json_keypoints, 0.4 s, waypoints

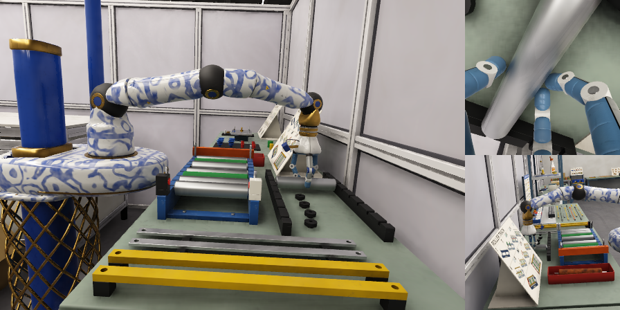R 697 50 36, 1 1 -100, -1 100 1, 33, tips 0 -51 147, 10 6 146, -10 5 147. Base. Camera 486 -872 286, -4 98 -19, 100 5 4
{"arm": {"points": [696.2, 49.1, 156.4, 697.3, 23.5, 36.1, 696.7, 76.7, 36.6], "thumb": [0.0, -51.0, 146.7], "index": [10.1, 5.9, 146.3], "middle": [-9.6, 5.5, 146.8]}, "base": [0.0, 0.0, 0.000]}

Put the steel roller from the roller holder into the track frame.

{"arm": {"points": [696.1, 49.1, 156.4, 697.1, 34.5, 36.2, 696.7, 65.6, 36.5], "thumb": [0.0, -26.5, 144.5], "index": [0.4, -1.3, 143.3], "middle": [0.0, -1.8, 141.8]}}
